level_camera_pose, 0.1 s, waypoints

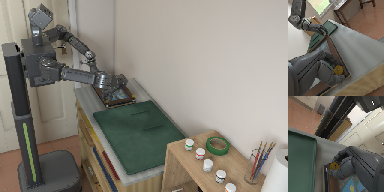R -193 1106 1712, 0 100 0, -98 0 19, 17, tips 12 24 104, 20 53 105, 5 55 105, -9 36 47, -18 35 43. L -327 1107 1994, -1 100 2, -49 -2 87, 30, tips 15 -16 104, 21 -59 105, 4 -58 105, -8 -35 49, -18 -35 44. Base. Camera 2000, 3 52 85, 100 -6 0
R452776678500600500402500519017t500500500i500500500m500500500r500500500l500500500 L418777749499600502451498587030t500500500i500500500m500500500r500500500l500500500 B500500500

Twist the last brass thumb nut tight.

R452776678500600500402500520002t500517494i499493498m500491496 L418776748499600499411500545032t498499500i500497500m500498500r500502505l500502504
